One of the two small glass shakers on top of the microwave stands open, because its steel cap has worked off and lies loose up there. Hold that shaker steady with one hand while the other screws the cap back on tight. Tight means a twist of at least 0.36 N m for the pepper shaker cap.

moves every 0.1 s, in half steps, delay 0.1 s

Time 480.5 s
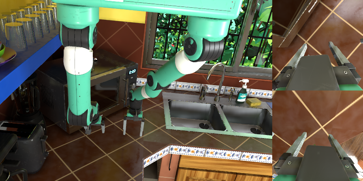C527 R515712532500600500600500497080e535608493 L463711533502588548600500497080e460630449

hold
R500496500 L500496500
R500486500e500486500 L500486500e500486500
R500478500e500478500 L500478500e500478500
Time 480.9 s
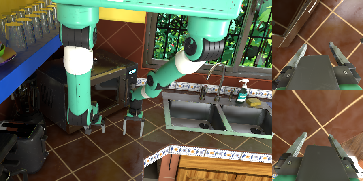C527 R515712532500600500600500497080e535608493 L463711533502588548600500497080e460629449

R500478500e500478500 L500480500e500478500
hold
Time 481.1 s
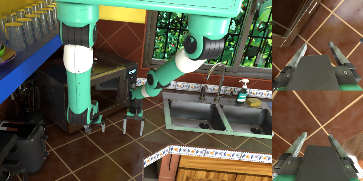C527 R515710532500600500600500497080e535606493 L463709533502588548600500497080e460628449

hold
hold
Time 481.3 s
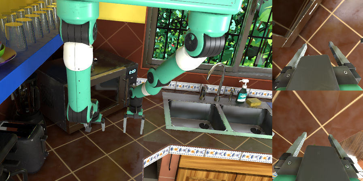C527 R515708532500600500600500497080e535604493 L463708533502588548600500497080e460626449

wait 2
B500499504
B501496510
